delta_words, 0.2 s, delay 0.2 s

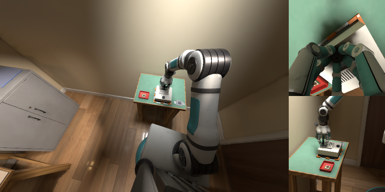R 196 751 548, 0 100 1, -21 1 -98, 21, tips 0 -18 148, 18 -6 148, 11 15 148, -11 15 148, -18 -6 148. Camera 834, 0 86 51, 100 0 0

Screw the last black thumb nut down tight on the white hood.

R down 2 cw 1 close 18t500516490i478507485m487481484r514481484l523508484
